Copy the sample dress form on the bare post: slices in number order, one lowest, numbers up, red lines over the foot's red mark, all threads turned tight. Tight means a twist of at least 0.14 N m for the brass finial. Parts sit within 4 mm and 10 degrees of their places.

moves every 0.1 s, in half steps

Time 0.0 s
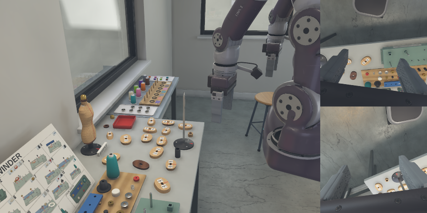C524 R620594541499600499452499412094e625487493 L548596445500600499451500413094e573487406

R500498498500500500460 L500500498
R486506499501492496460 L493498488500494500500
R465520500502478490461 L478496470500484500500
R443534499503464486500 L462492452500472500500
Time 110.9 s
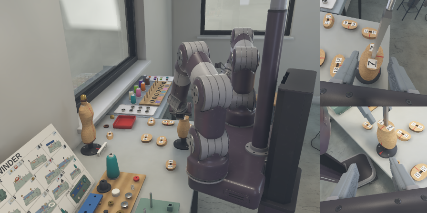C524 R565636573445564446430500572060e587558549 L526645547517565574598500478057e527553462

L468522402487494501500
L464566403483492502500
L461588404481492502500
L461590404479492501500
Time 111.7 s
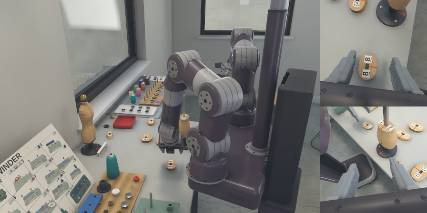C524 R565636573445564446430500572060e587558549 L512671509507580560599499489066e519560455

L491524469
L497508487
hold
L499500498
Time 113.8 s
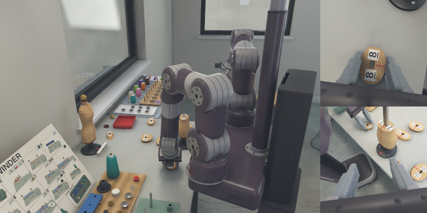C524 R565636573445564446430500572060e587558549 L511687511505582557600500491045e515572464

hold
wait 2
L499470498
L500438500
L504416509500502498500
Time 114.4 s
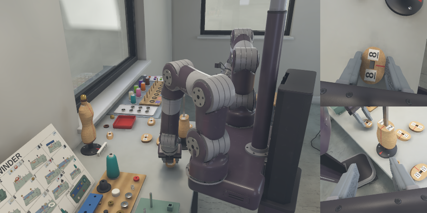C524 R564636573445564446430500572060e587558549 L510681511504582557600501492045e517567462

L508404525501504496500
L511400538501508496500
L514400545501508496500
L517402547501508496500
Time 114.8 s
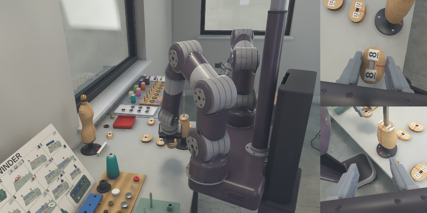C524 R565636573445564446430500572060e587558549 L513660518508582557599499487045e521551458

L519400548503508497500
L520400546503508497500
L522400544502508499500
L523400542502508500500
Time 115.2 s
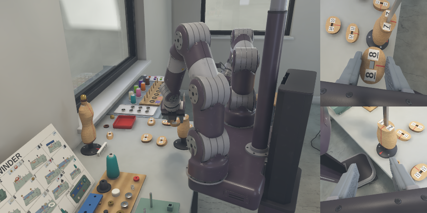C524 R565636573445564446430500572060e587558549 L517639528512581557598498482045e526538455

L525398543502506500500
L525400541500504500500
L526406537500504502500
L522418530500502502500
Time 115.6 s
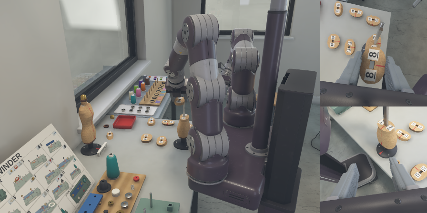C524 R565636573445564446430500572060e587558549 L523618537513581557598499478045e530533448

L516438520500500502500
L508464510500500502500
L503488503
hold
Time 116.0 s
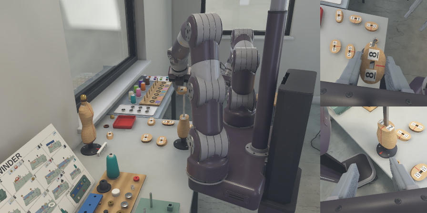C524 R565636573445564446430500572060e587558549 L525610540512582556598500478045e531532447

hold
L507502524
L511506550500500502500
L512508561
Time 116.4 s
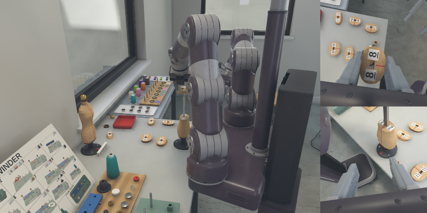C524 R565636573445564446430500572060e587558549 L527611545512582556598501478045e531533452

L512506554501500502500
L511504542
L508506527504500501500
L503514515
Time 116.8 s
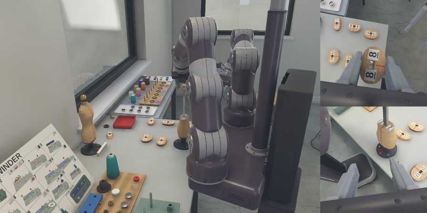C524 R565636573445564446430500572060e587558549 L529613555511582556597502478045e531536460

L501522506
L500528500
L500530498
L500530498
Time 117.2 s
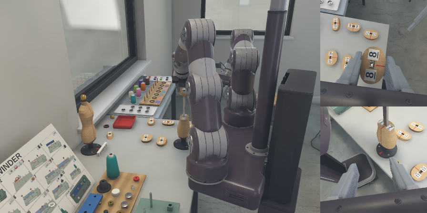C524 R565636573445564446430500572060e587558549 L529619556511582556597502478045e531538463

L499536496
L499554496
L500574500
L500584500
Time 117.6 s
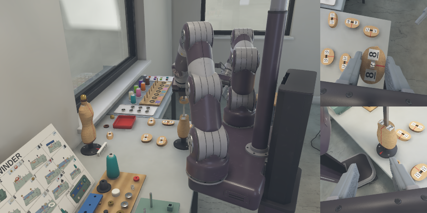C524 R565636573445564446430500572060e587558549 L529630556511582556597502478045e530541469

L500586498
L499572498
L499550496
L499532496
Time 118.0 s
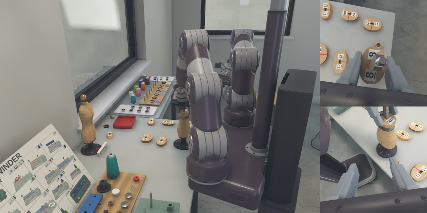C524 R565636573445564446430500572060e587558549 L529646556511582557598502478045e529548476

L500520498
hold
hold
hold
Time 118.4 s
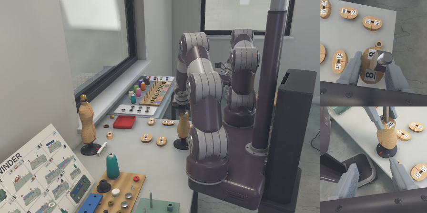C524 R565636573445564446430500572060e587558549 L529648556511582557597502478045e529550477

L501500496500500500515
hold
hold
hold
L499496496
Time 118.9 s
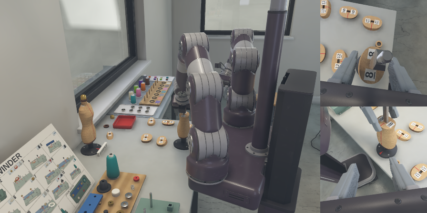C524 R565636573445564446430500572060e587558549 L529648556511582557597502478060e529550477

L496476483
L494452466
L490428448
L481418434500496500512
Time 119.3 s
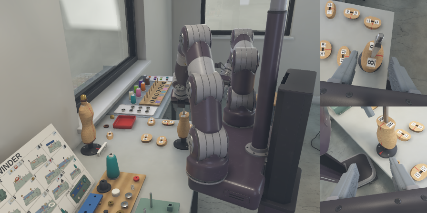C524 R565636573445564446430500572060e587558549 L527636548511581557598502478060e529542468

L453430423500486500500
L424452416500478500500
L406470412500470500500
L400480410502466500500
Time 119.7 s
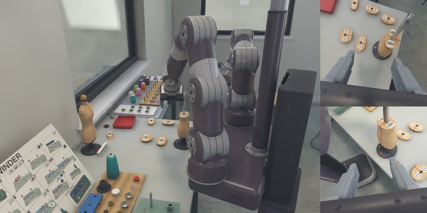C524 R565636573445564446430500572060e587558549 L511626531501580559600502496072e528534450

L401486408502464500500
L401488406503462503500e506486450
L401488406503462503500e508488457
L399488406503462503500
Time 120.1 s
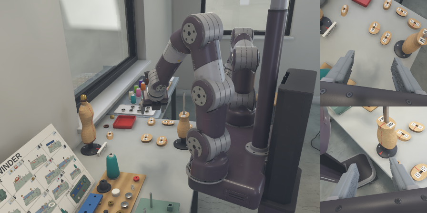C524 R565636573445564446430500572060e587558549 L489623512485578561597502522072e529531438

L402488402505460503500
L405488399505460505500
L406486397505460505500
L406486397505460505500
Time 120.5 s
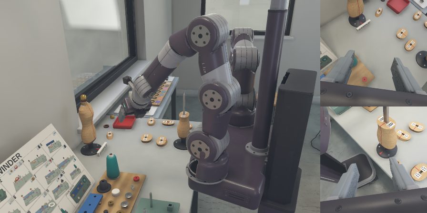C524 R565636573445564446430500572060e587558549 L469620492466574558587502549072e532531432

L408488394505458505500
L413488393505458505500
L416486389506458508500
L418484390506458508500
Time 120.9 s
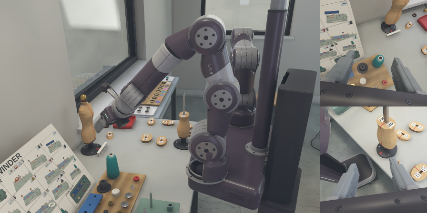C524 R565636573445564446430500572060e587558549 L450617470448570549569501572072e532532431

L423486393506460508500e480500497
L431488401506464508500e474498496
L448490417504472507500e479498495
L464492436503478505500e485500494
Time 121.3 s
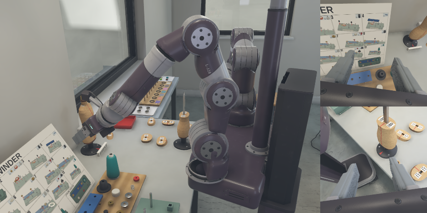C524 R564636573445564446430500572060e587558550 L437615451435565540552499586072e527532430

L480494462501486502500
hold
L499498498
hold
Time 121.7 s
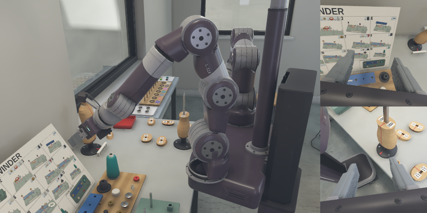C524 R565636573445564446430500572060e587557550 L435615449433564537548499588072e526532429

hold
B500494501
B499482503
B498469506
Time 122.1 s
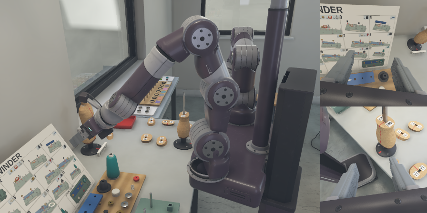C524 R566636575446565446430500571060e589557552 L437615450433564537547499588072e528532432

B498458508
B498449509
B498442510
B497438511
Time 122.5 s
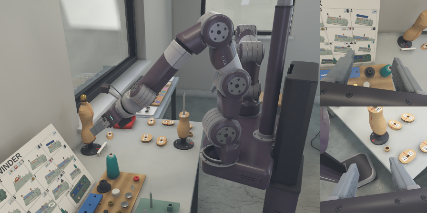C524 R575636596447564445428500569060e597557571 L450615467432564535545499589072e539532449

B497435512
B497436512
B497440511
L499500498 B498446510
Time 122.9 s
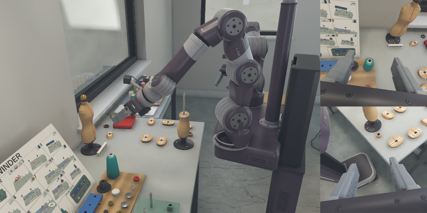C524 R585637619449564443425500567060e608557595 L464614486430564532542500591072e554532471

B498455508
B498466506
B499477504
B500489502
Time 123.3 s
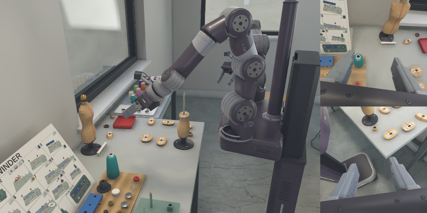C524 R589636630450564442424500565060e613557608 L471614496430564531540500592072e562532484

B500495501
B500492502
B501483504
B502475505
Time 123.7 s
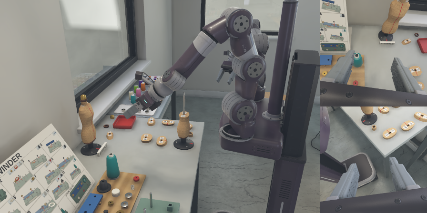C524 R589636634451565442424500565060e614557613 L472615498430564531539499592072e564532487

B503468506
B503461508
B504454509
B504449510
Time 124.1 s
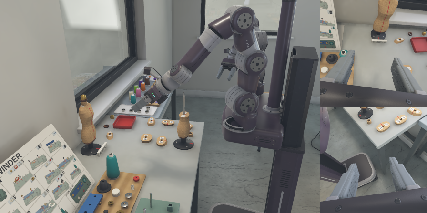C524 R593636651452565441422500563060e618557628 L479615512429564529537499593072e570532502

B505444511
B505439512
B506435513
B506432514
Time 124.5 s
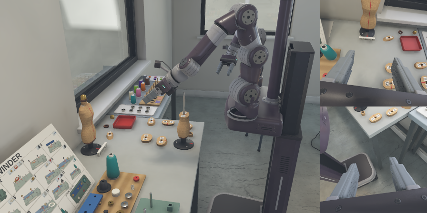C524 R597636676454564439420500560060e622557653 L488615533428564526534499594072e579532525

B506430514
B506429514
B506428514
B506427514
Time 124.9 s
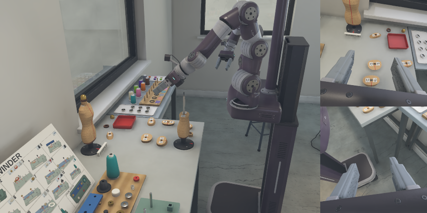C524 R600636705457564437417500556060e627557683 L498615557427564523530499595072e589532553

B506428514
B506431514
B506434513
B506437513
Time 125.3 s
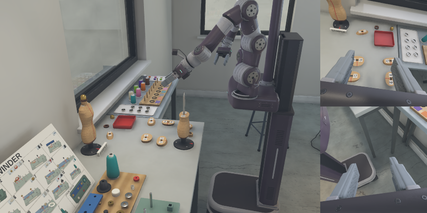C524 R603636733460564435415500553060e630557712 L506614582426564520526500597072e598532581

B505442512
B504446511
B504451509
B504457508
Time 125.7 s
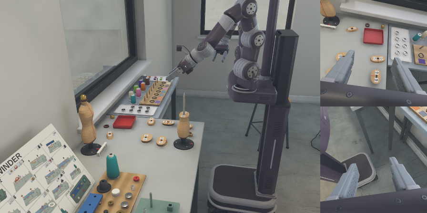C524 R604636754462564434414500550060e631557735 L512614600425564518523500597072e603532603

B503464507
B502471506
B502478505
B501486503
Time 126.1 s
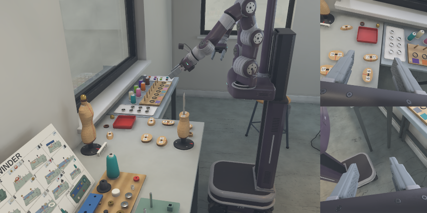C524 R603636765463564433413500549060e632557748 L514615609425564516521500598072e606532615

B500494501
hold
hold
hold
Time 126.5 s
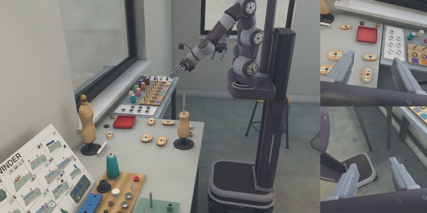C524 R603636765463564433413500549060e632557749 L514615609425564517521499598072e607532617

hold
L498526500500500498500
L497558495502502499500e453516481
L496584493503502497500e433524471
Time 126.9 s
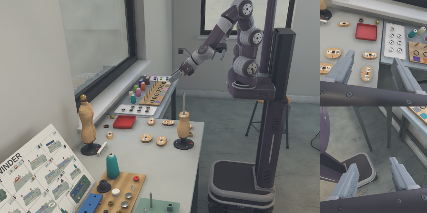C524 R604636765463564433413500549060e632557750 L514623609426565518522498598072e602533615

L496598491503502497500
L497606495
L500606498
L504606499500500502500
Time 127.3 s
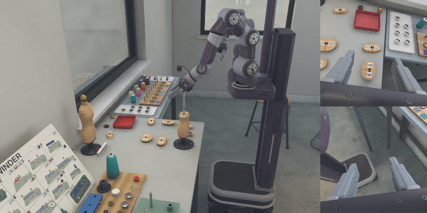C524 R603636765463564433413500549060e632558749 L513646608427566519523497597072e586544608

L504606499
L506604501497498503500
L507598504497496503500
L509582504497496503500
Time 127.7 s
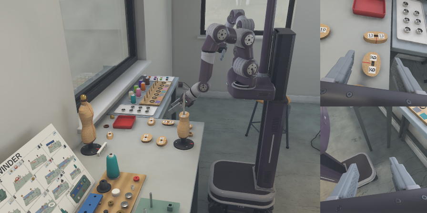C524 R603636765463564433413500549060e632558749 L514668609426565518522498598072e571560603

L507562504
L505534503498498501500
hold
hold
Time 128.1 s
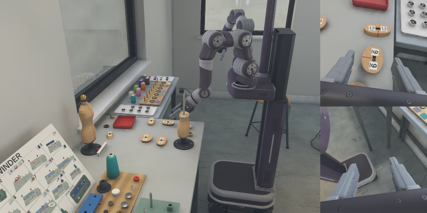C524 R603636765463564433413500549060e632557749 L515674610425564516521500598072e567568603

hold
hold
hold
L489514502
L478532505
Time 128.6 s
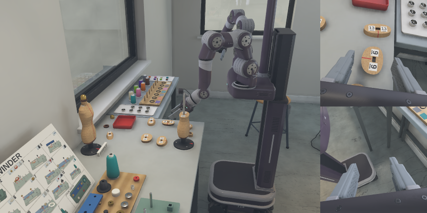C524 R604636765463564433413500549060e632558749 L513676610425564516521500598072e566569603

L472542506
L474542506
L481534504
L489522502
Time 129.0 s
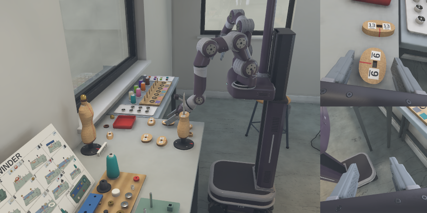C524 R603636765463564433413500549060e632558749 L508684611425564516521500598072e560578604

L494514501
L496510501
hold
L500500500
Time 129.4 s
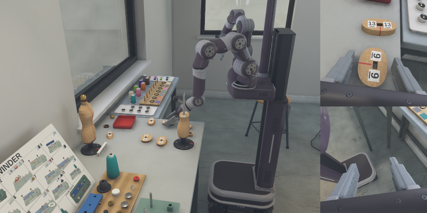C524 R603636765463564433413500549060e632558749 L507686612425564516521500598072e559581604

hold
L500498498500500500460
L500498498500500500460
L500498500500500500460
L502498500500500500490
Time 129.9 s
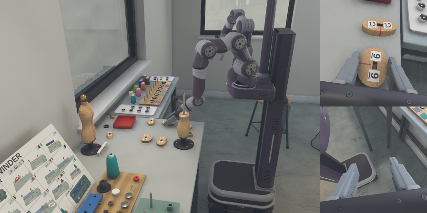C524 R603636765463564433413500549060e632558749 L507686612425564516521500598052e559581604

L502498499500500500490
L502500499500500500490
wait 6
L502498500
hold
hold
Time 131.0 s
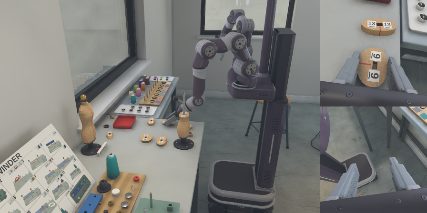C524 R603636765463564433413500549060e632558749 L507686612425565516521500598052e559581604

hold
L502472499e517478504
L501442496502498500500e540448512
L500418484503490495500e556428514
